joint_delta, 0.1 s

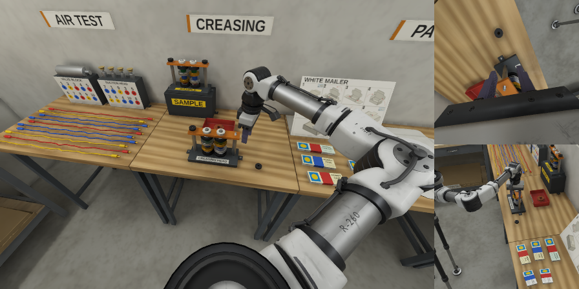R joints 56 102 -85 101 103 -92 -26, 743 -37 1023, 1 1 -100, -95 31 0, 42. Torso joints 662. Base. Head 8 45. Camera 250 11 1457, 70 10 -71, 14 -99 0

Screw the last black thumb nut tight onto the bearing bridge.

R540462465518458527462500 B500500500
